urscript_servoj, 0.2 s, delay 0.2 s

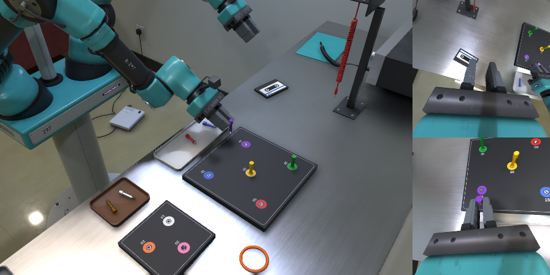R joints -20 52 110 -145 42 -36, 706 66 918, 83 8 -56, 10 -100 0, 11. L joints 12 17 124 -155 15 -45, 628 317 1057, 75 5 -66, 7 -100 1, 23. Camera 1122 -577 1543, -45 60 -66, 81 59 -2
servoj([-0.3413, 0.9131, 1.9261, -2.5238, 0.7257, -0.6291]) # right
rq_move(226) # right
servoj([0.2076, 0.2921, 2.1643, -2.6989, 0.2646, -0.7787]) # left
rq_move(193) # left

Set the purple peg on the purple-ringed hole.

servoj([-0.3223, 0.9667, 1.8116, -2.5054, 0.6727, -0.6757]) # right
rq_move(255) # right
